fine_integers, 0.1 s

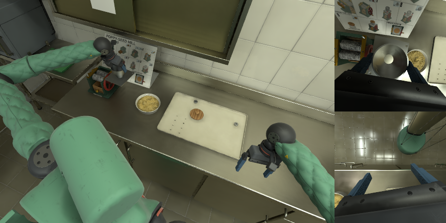R 469 -387 269, -29 0 -96, -36 92 11, 110. L 685 498 257, 38 2 -92, 6 -100 1, 90. Base. Camera 35 -197 999, 55 28 -79, 51 -86 5
46875,-38744,26947,5532,-27936,-854,11000,68489,49796,25742,-30745,-937,-6117,9002,0,0,0

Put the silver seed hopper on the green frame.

46899,-38737,26939,5532,-27930,-847,11000,67963,56545,26407,-30583,-1464,-6193,8005,5,3,2
